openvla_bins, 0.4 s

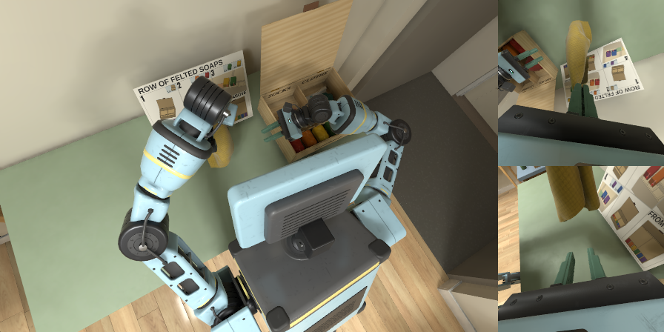R 64 -113 935, -81 36 47, -26 -93 27, 25. L -94 -134 688, -8 -6 100, -97 -24 -9, 2. Base. Camera 1868, 10 -30 -95

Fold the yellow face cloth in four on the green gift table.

126 134 125 127 132 144 58 131 122 130 134 132 68 8 128 128 128
